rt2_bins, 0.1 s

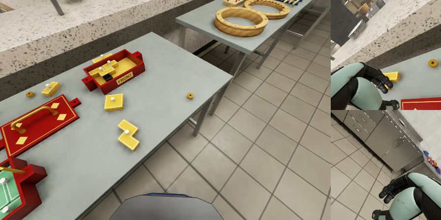R 433 -601 92, 0 0 -100, -80 -60 0, 22, tips 13 22 104, 20 57 105, 5 57 105. L 442 593 166, 0 0 -100, -15 -99 0, 22, tips 12 -22 104, 20 -57 105, 5 -57 105. Base. Camera 202 3 472, 56 3 -83, 4 -100 -1

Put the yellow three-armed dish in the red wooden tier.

0 128 128 128 128 128 128 184 128 128 128 128 128 128 128 128 128 127 137 123 128 128 134 185 128 128 128 128 128 128 128 128 128 128 128 128
